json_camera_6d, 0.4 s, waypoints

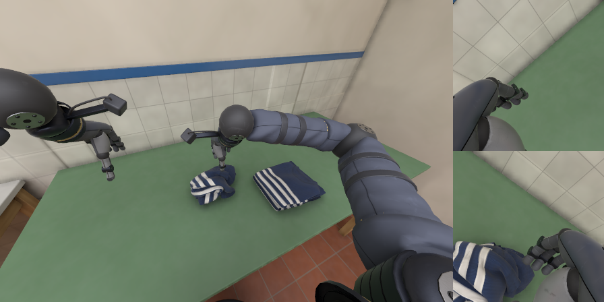R -24 34 512, 0 78 62, -29 -60 75, 49, tips 15 15 124, 21 79 126, 4 79 125, -12 80 122, -28 80 110. L -291 23 395, 0 78 62, 33 59 -74, 96, tips 15 12 123, 21 -106 124, 4 -106 125, -13 -107 122, -28 -104 102. Head -19 39. Camera 530, 0 -78 -62
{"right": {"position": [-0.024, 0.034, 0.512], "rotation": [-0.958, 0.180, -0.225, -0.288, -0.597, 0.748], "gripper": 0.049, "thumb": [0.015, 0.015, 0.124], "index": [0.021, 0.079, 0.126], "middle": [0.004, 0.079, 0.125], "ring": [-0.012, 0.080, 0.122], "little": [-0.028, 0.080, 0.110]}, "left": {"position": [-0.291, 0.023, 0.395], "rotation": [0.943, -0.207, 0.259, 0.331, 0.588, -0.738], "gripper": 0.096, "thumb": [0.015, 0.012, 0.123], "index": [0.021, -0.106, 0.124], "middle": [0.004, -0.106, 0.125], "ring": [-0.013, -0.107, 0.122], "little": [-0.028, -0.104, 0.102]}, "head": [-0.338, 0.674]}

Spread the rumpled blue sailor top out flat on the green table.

{"right": {"position": [-0.017, 0.050, 0.567], "rotation": [-0.985, 0.107, -0.133, -0.170, -0.613, 0.772], "gripper": 0.037, "thumb": [0.016, 0.027, 0.122], "index": [0.021, 0.070, 0.124], "middle": [0.004, 0.073, 0.124], "ring": [-0.012, 0.076, 0.122], "little": [-0.028, 0.077, 0.109]}, "left": {"position": [-0.291, 0.023, 0.395], "rotation": [0.943, -0.207, 0.259, 0.332, 0.588, -0.738], "gripper": 0.096, "thumb": [0.015, 0.012, 0.123], "index": [0.021, -0.106, 0.124], "middle": [0.004, -0.106, 0.125], "ring": [-0.013, -0.107, 0.122], "little": [-0.028, -0.104, 0.102]}, "head": [-0.338, 0.674]}
